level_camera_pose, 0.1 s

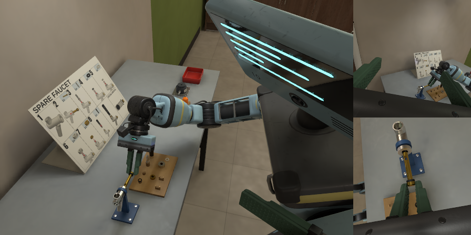R -137 683 588, -14 82 -55, -96 1 26, 14. L 44 257 141, -71 7 70, 70 14 70, 110. Base. Camera 795, 0 62 79, 100 -1 0
R466671397486582445404501526014 L511564285429507570570514570110 B500500500

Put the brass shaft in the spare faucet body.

R465671395486582445404501526008
